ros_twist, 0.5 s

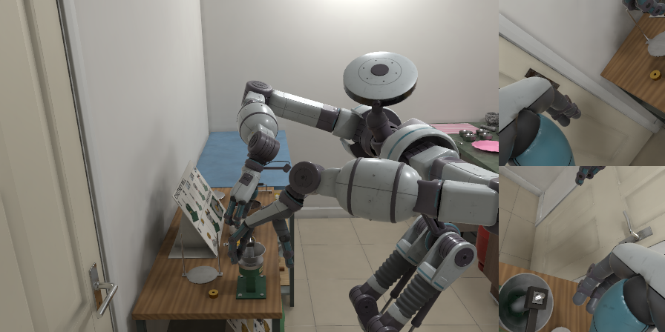R 657 120 1049, 18 -23 -96, 63 77 -7, 38, tips 22 28 153, 34 87 155, 9 87 155. L 633 430 1078, 10 25 -96, -91 42 1, 119, tips 22 13 151, 30 -130 153, 6 -130 155. Base. Camera 792 1395 1683, -13 -93 -33, -99 15 -3

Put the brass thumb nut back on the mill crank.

right_twist: {linear: {x: 0.119, y: 0.067, z: -0.005}, angular: {x: 0.04, y: 0.17, z: 0.71}}
right_gripper: {position: 0.038}
right_thumb: {thumb_x: 0.000, thumb_y: 0.000, thumb_z: 0.000}
right_index: {index_x: 0.000, index_y: 0.000, index_z: 0.000}
right_middle: {middle_x: 0.000, middle_y: 0.000, middle_z: 0.000}
left_twist: {linear: {x: 0.000, y: 0.000, z: 0.000}, angular: {x: 0.00, y: 0.00, z: 0.00}}
left_gripper: {position: 0.118}
left_thumb: {thumb_x: 0.000, thumb_y: 0.000, thumb_z: 0.000}
left_index: {index_x: 0.000, index_y: 0.000, index_z: 0.000}
left_middle: {middle_x: 0.000, middle_y: 0.000, middle_z: 0.000}
cmd_vel: {linear: {x: 0.000, y: 0.000}, angular: {z: 0.000}}
